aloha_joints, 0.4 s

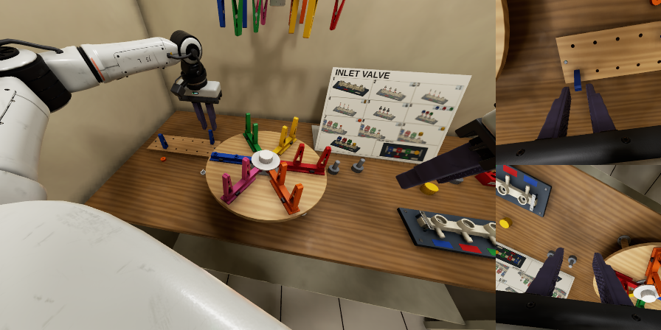R joints 135 43 -106 118 108 -77 37, 433 -138 234, 36 10 -93, -55 83 -12, 50. L joints 106 59 -104 81 -88 83 -141, 551 421 97, 17 5 -98, -30 95 0, 27. Torso joints 324. Base. Head 28 46. Camera 141 38 444, 61 33 -72, 47 -88 0
[1.855, 1.029, -1.821, 1.412, -1.538, 1.451, -2.462, 0.21, 2.358, 0.758, -1.849, 2.061, 1.876, -1.351, 0.646, 0.39, 0.324, 0.000, 0.000, 0.000, 0.489, 0.801]

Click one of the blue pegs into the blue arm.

[1.786, 1.037, -1.832, 1.427, -1.564, 1.374, -2.457, 0.21, 2.358, 0.759, -1.849, 2.062, 1.876, -1.351, 0.646, 0.39, 0.324, 0.000, 0.000, 0.000, 0.489, 0.802]
